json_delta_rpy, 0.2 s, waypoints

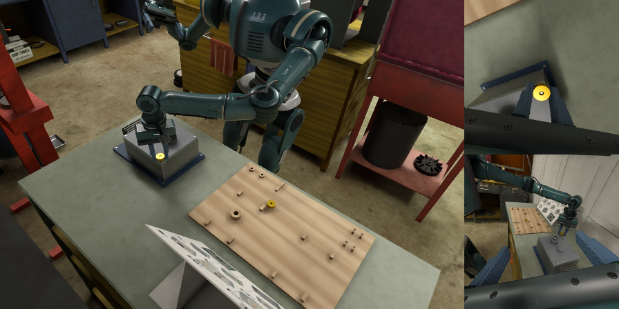R 307 -213 347, 26 93 -25, 90 -14 41, 110. L 563 113 120, 0 0 -100, 91 -41 0, 26. Base. Camera 869 782 800, -49 -54 -69, -76 65 3

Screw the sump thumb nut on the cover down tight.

{"right": {"position": {"x": 0.0, "y": 0.1, "z": -0.6}}, "left": {"position": {"x": -0.1, "y": -0.1, "z": -0.5}, "rotation": {"roll": 0.0, "pitch": 0.0, "yaw": -28.5}, "grip": 0.21}, "base": {"forward": -0.3, "left": -0.1, "turn_left": 0.0}}
